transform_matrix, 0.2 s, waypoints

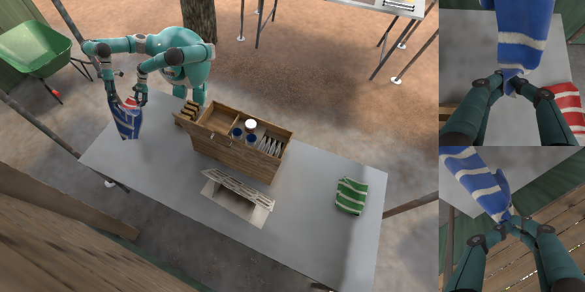R 591 -157 456, 59 7 -81, 45 80 40, 0, tips 0 -7 145, 12 5 147, -12 4 147. L 444 -136 221, 61 -11 -78, -20 -98 -2, 0, tips 0 4 145, 12 -2 147, -12 -3 146. Base. Camera 1249 650 1382, -47 -15 -87, -25 97 -3
right matrix: -0.671 0.453 0.588 0.591 0.601 0.796 0.073 -0.157 -0.434 0.403 -0.806 0.456; gripper: 0.000; thumb: 0.000 -0.007 0.145; index: 0.012 0.005 0.147; middle: -0.012 0.004 0.147
left matrix: 0.764 -0.196 0.615 0.444 -0.166 -0.980 -0.106 -0.136 0.624 -0.021 -0.781 0.221; gripper: 0.000; thumb: 0.000 0.004 0.145; index: 0.012 -0.002 0.147; middle: -0.012 -0.003 0.146
base: 0.000 0.000 0.000

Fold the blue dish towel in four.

right matrix: -0.670 0.453 0.588 0.592 0.601 0.796 0.073 -0.158 -0.434 0.403 -0.806 0.456; thumb: 0.000 0.010 0.137; index: 0.012 -0.008 0.140; middle: -0.012 -0.009 0.140
left thumb: 0.000 -0.025 0.126; index: 0.012 0.022 0.132; middle: -0.012 0.019 0.133
